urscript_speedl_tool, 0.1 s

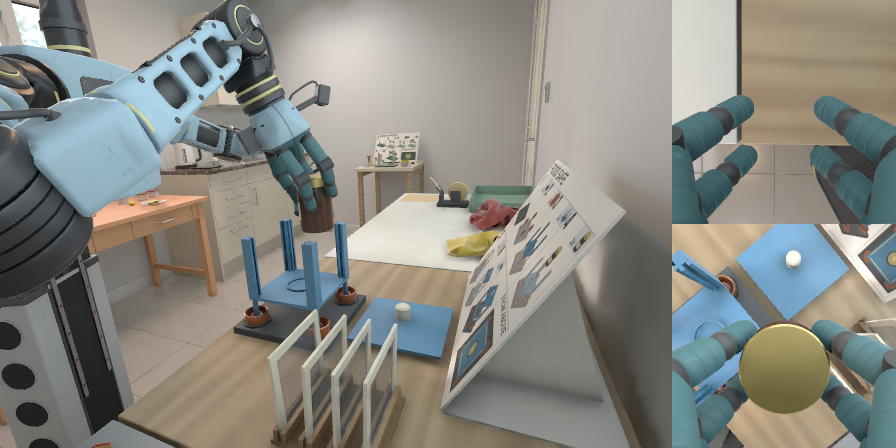R -39 88 503, 37 91 17, 44 -1 -90, 32, tips 19 -24 130, 19 24 131, -19 25 131, -19 -25 130. L -54 219 869, 36 92 -15, -41 1 -91, 36, tips 19 26 131, 19 -26 131, -19 -26 131, -19 26 131. Base. Camera 349, -2 26 96, 100 6 0

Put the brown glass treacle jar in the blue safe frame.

speedl(in_tool([-0.017, -0.204, 0.125, 0.07, 0.06, -0.27]), a=5) # right
rq_move(216) # right
set_thumb([0.000, 0.000, 0.000]) # right
set_index([0.000, 0.000, 0.000]) # right
set_middle([0.000, 0.000, 0.000]) # right
set_ring([0.000, 0.000, 0.000]) # right
speedl(in_tool([0.000, 0.000, 0.000, 0.00, 0.00, 0.00]), a=5) # left
rq_move(173) # left
set_thumb([0.000, 0.000, 0.000]) # left
set_index([0.000, 0.000, 0.000]) # left
set_middle([0.000, 0.000, 0.000]) # left
set_ring([0.000, 0.000, 0.000]) # left
set_base([0.000, 0.000, 0.00])
